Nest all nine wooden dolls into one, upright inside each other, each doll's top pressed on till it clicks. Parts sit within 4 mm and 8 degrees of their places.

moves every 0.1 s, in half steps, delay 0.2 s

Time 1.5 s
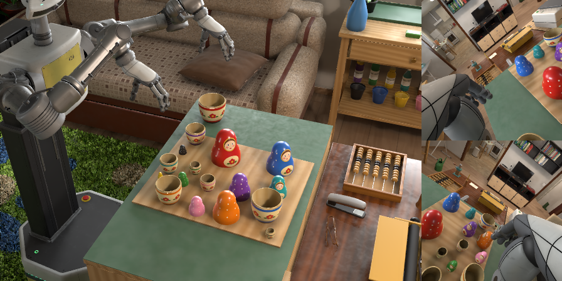C537 R452733609500600500591500459104t509490633i525612635m507613635r489613631e381708552 L504743707500600500409500541104t509510633i525388635m506387635r489387631e460744790

B535455526
B530460523
B525466520
B520472516
B515480511
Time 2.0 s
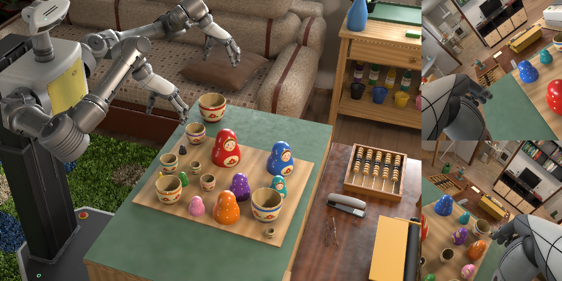C537 R467733591500600500595500468104t509490633i525612635m507613635r489613631e402707527 L509743694500600500405500532104t509510633i525388635m506387635r489387631e457744772

B509488506
hold
hold
hold
hold
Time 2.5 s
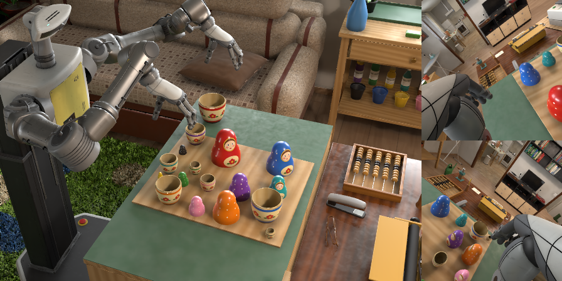C537 R471733586500600500596500471104t509490633i525612635m507613635r489613631e410707518 L510743690500600500404500529104t509510633i525388635m506387635r489387631e456744765

L499502496
hold
hold
hold
hold
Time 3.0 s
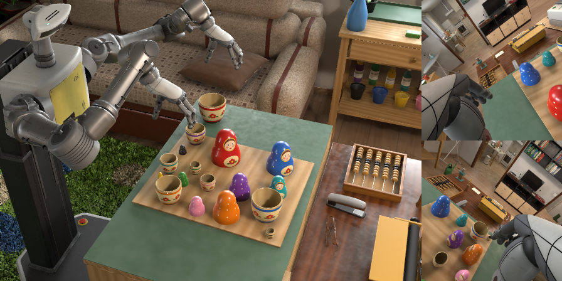C537 R471733586500600500596500471104t509490633i525612635m507613635r489613631e410708519 L510743690500600500404500529104t509510633i525388635m506387635r489387631e456744765

hold
hold
Ri499500500m500497500
Ri497500500m499479497r499486501
Ri494500500m499449481r499458493
Ri493500499m500442455r500436464
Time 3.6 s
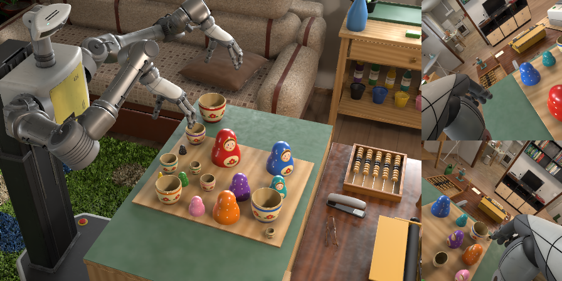C537 R471733586500600500596500471104t509490633i524612635m506610635r489612631e410708519 L510743690500600500404500529104t509510633i525388635m506387635r489387631e456744765

Rm501462452r501451446
Rm501487468r502477455
Rm501499489
Rm500500496r501499493
Rr500500495
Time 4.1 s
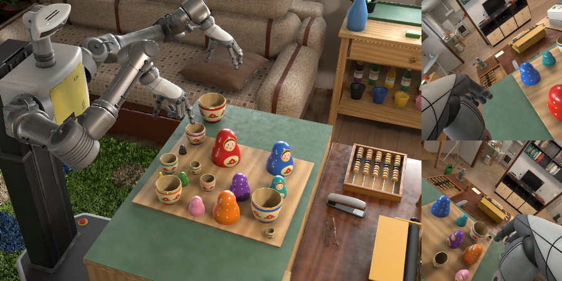C537 R471733587500600500596500471074t509490633i517612634m506547583r489543578e410708519 L510743690500600500404500529104t509510633i525388635m506387635r489387631e456744765

Rm500499499
hold
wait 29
R491510507t500502501i499498501
R484518515t501504501i500496502e502492505
R482530521e502492505
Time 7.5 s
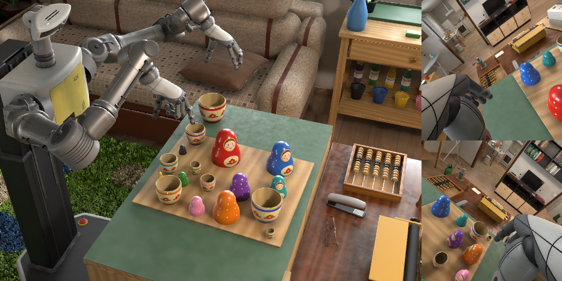C537 R471733587500600500596500471073t509490633i517612634m507547581r489543572e410708519 L510743690500600500404500529104t509510633i525388635m506387635r489387631e456744765

R482536521t500499500i500496501e507502505
R482540521t500502500i499497500
R482540521i499496500
R480542520i500497500
R480542520t500503500i500496500
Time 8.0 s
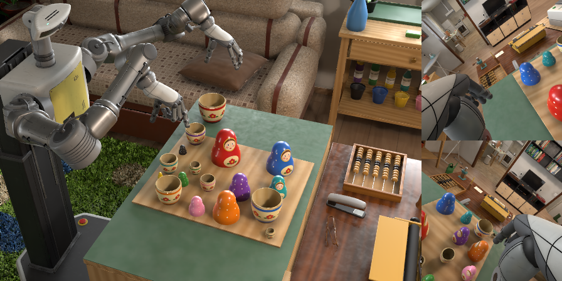C537 R468740592500600500596500470068t509492634i516606636m507547581r489543572e412708520 L510743690500600500404500529104t509510633i525388635m506387635r489387631e456744765

R482540519t501505500i501496500
R482540521t501507499
R482542519t500503500i500497500
R482542519t501503500i500496500
R482542521500504500500t501504500e514498514
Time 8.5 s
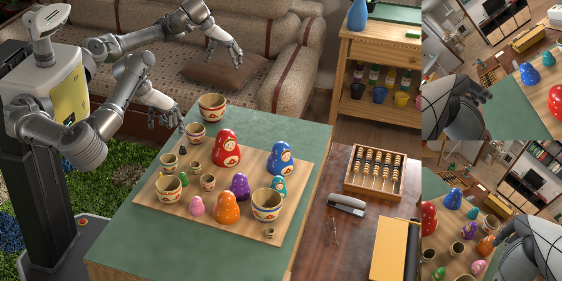C537 R464750597500600500596500471057t510500634i517600636m507547581r489543572e416712522 L510743690500600500404500529104t509510633i525388635m506387635r489387631e456744765

R482540521500508500500t501503500i500496500e514486520
R482540519500514500500t501503500i500496500e518486526
R482542519500518500500t501503500i500496500e521484529
R483542517500520500500t501503500i500496500e522480533
R483544517500520500500t501503500i500496500e521476535
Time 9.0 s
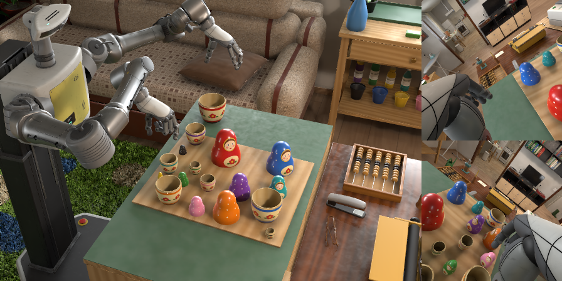C537 R460761603500600500594500465049t511505634i516594636m507547581r489543572e420712526 L510743690500600500404500529104t509510633i525388635m506387635r489387631e456744765

R485544514500520500500t501504500i500496500e521478537
R486544514500520500500t501505500i500496500e521478537
R487546512500520500500t501503500i500496500e520480539
R490546511500520500500t501504500i500495500e520484539
R490546509500520500500i500496500e523498538
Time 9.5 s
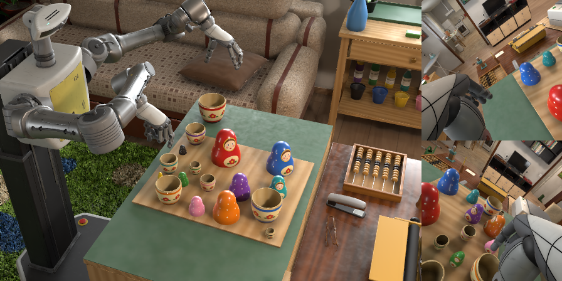C537 R456772607500600500586500449040t512511634i517588636m507547581r489543572e426707536 L510743690500600500404500529104t509510633i525388635m506387635r489387631e456744765

R491546507500520500500t501504500i500496500e523504538
R492548506500520500500t501506500i500496500e522510533
R492548506500520500500t501508500i499495500e520508533
R492548504500520500500t500502500i500495499e520516528
R495548502500520500500t500511498i501485497m500500497r500501497e518520526
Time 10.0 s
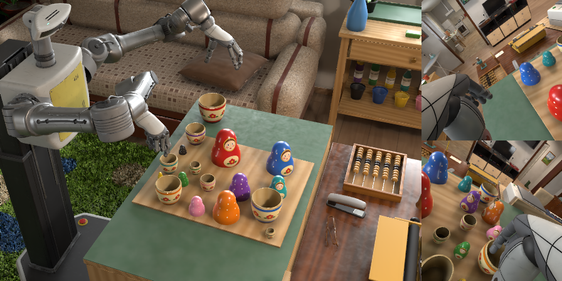C537 R455784610500600500575500434031t513517634i517581636m507547580r489543572e432707546 L510743690500600500404500529104t509510633i525388635m506387635r489387631e456744765

R496550501500520500500t500501500i500497500m500501500r500501500e517516529
R497550501500520500500t500502501i499499501m500500501r500500501e516508533
R496548501500520500500t500501501i499502501e515514524
R496542499501518498500t501504500e512522519
R497526497501512498500i500497499
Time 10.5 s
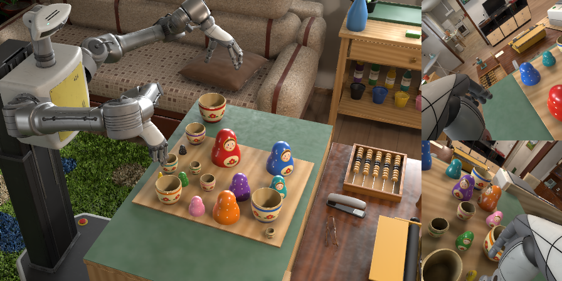C537 R454797611500600500562500421020t514524634i516574635m507547580r489544571e437712554 L510743690500600500404500529104t509510633i525388635m506387635r489387631e456744765

R498510499t501509498i502490498m500500498r500500498
Rt500502500i500499500m500501500r500500499
Rt500505499i500496499m500500499
Rt500498501i499505501m500500501r500500501
hold
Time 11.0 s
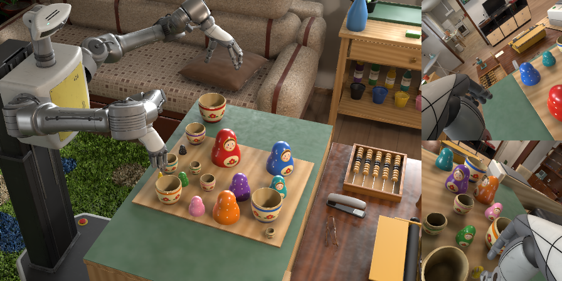C537 R454802611500600500555500416010t515531633i517567634m507547579r489543570e439715557 L510743690500600500404500529104t509510633i525388635m506387635r489387631e456744765

R497502497
R495502496
hold
hold
hold
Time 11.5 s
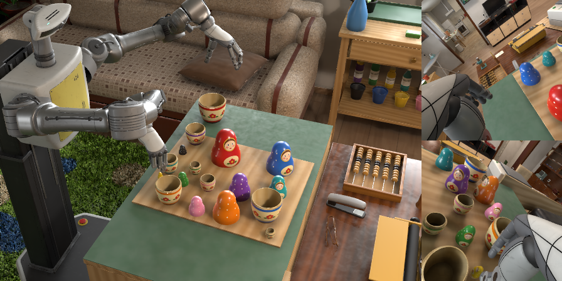C537 R454802611500600500555500416014t515530634i517572635m507547580r489543571e439715557 L510743690500600500404500529104t509510633i525388635m506387635r489387631e456744765

R498514499
R500526500
R501532498
R501532498500500500500
R496530499
R496526501
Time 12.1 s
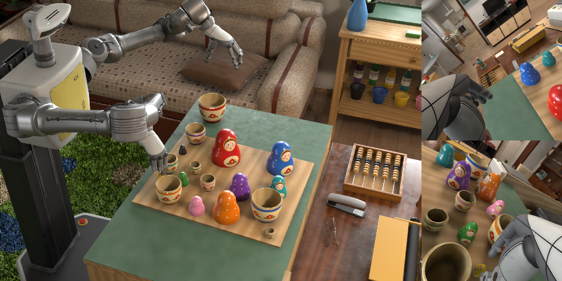C537 R454806611500600500555500416014t515530634i517572635m507547580r489543571e440718558 L510743690500600500404500529104t509510633i525388635m506387635r489387631e456744765

R498516499
hold
hold
R496500499t501502500i500499500
Rt501505500i500496500
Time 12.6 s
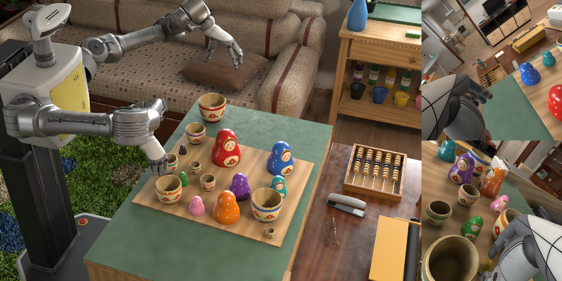C537 R454812611500600500555500416014t515530634i517572635m507547580r489543571e441722558 L510743690500600500404500529104t509510633i525388635m506387635r489387631e456744765

Rt501505500
Rt501504500i500496500
Rt500504500i500496500
Ri500496500
Rt500504500i500495500
Rt500501499i500498499
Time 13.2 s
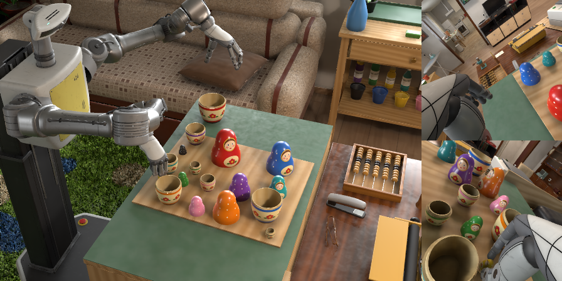C537 R454811611500600500555500416005t516536634i517567635m507547580r489543571e441722558 L510743690500600500404500529104t509510633i525388635m506387635r489387631e456744765

Rt500506498i501494498m500500498r500500498
Rt501509497i502492497m500500496r500500497
Rt500509498i501492498r500500497
Rt501509498m500500497r500500497
Rt501508498m500500497r500500497
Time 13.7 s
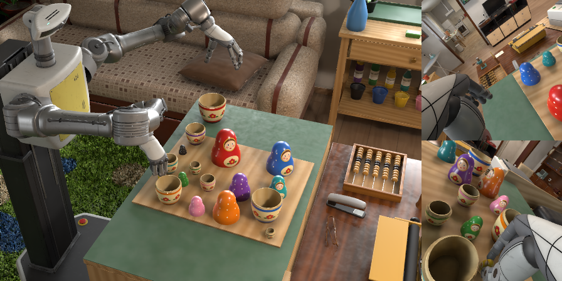C537 R454811611500600500555500416003t516537634i517565635m507547578r489543570e441722558 L510743690500600500404500529104t509510633i525388635m506387635r489387631e456744765

Rt500508497m500500497r500500497
Rt500508497m500500497r500501497
R499498497t500508497m500500497r500501497
R501476498500498500500
R505450493500494500500t500508498m500500497r500501497
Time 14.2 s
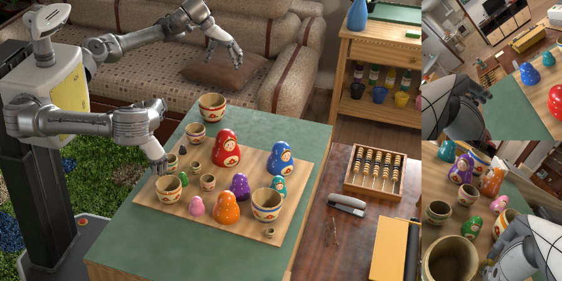C537 R454811611500600500555500416002t516538634i517565635m507547573r489544565e441722558 L510743690500600500404500529104t509510633i525388635m506387635r489387631e456744765

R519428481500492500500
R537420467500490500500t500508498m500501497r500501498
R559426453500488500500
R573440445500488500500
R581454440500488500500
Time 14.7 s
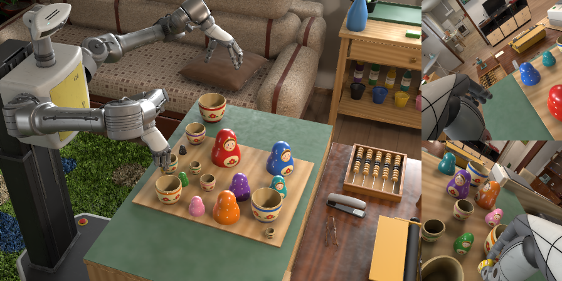C537 R458798607500600500559500419002t516538634i517565635m507548569r489545561e436711552 L510743690500600500404500529104t509510633i525388635m506387635r489387631e456744765

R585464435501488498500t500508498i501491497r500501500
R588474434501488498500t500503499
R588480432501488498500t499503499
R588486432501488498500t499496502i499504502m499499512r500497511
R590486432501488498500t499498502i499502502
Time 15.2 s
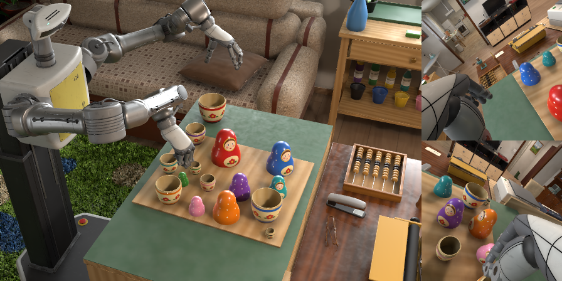C537 R480786592499600500568500426000t518544632i518558633m507548568r489547560e427705539 L510743690500600500404500529104t509510633i525388635m506387635r489387631e456744765

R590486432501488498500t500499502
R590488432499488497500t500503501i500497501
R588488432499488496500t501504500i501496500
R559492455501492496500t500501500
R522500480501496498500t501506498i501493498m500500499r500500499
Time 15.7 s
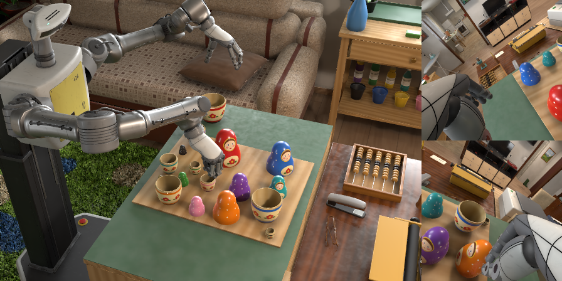C537 R504781575499600500575501434000t517542635i517560636m506547580r489543571e424708533 L510743690500600500404500529104t509510633i525388635m506387635r489387631e456744765

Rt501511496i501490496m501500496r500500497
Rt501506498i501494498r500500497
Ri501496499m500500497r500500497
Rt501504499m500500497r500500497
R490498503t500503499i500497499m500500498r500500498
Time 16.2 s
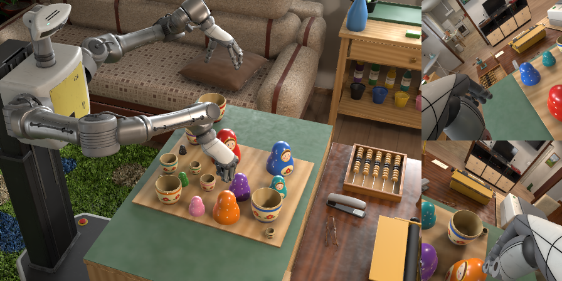C537 R511780569499600500578500437000t518545634i518557636m507547577r489544569e424710532 L510743690500600500404500529104t509510633i525388635m506387635r489387631e456744765

R476494513500502500500t500501499i500498499m500500502r500500502
R456494527500506500500t499496500i499503500m500500505r500500505
R437498539500508500500i499504500m500500506
R426502548500508500500t500496500i500504500
R420506550500508500500t500497500i500503500
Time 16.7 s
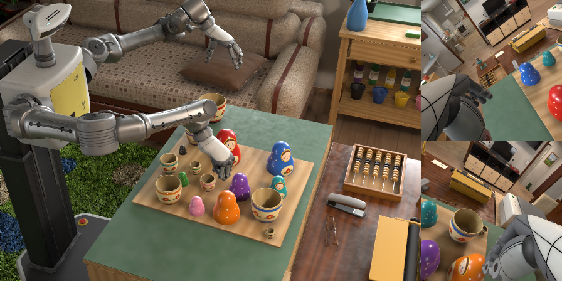C537 R507779572500600500577500436000t517543634i518558636m507547577r489543569e423708532 L510743690500600500404500529104t509510633i525388635m506387635r489387631e456744765

R420508552499510502500t500497500i500502500
R417510553499510502500i499503500
R419510554499508502500t499497500i499503500
R419510554501508503500i499503500
R417510553501510503500t500497500i500503500
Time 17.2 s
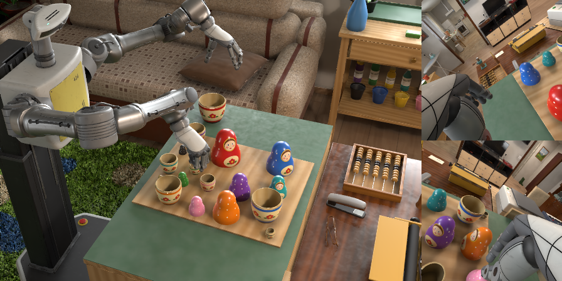C537 R488780585501600500571499430001t517538634i517563636m507547581r489544571e423704534 L510743690500600500404500529104t509510633i525388635m506387635r489387631e456744765

R417512553499510502500
R420514552500510500500t500497500i500503500
R422514551499510502500e524492545
R431514543499508502500t499497500i499503500
R445514534499506502500t499495500i499506500
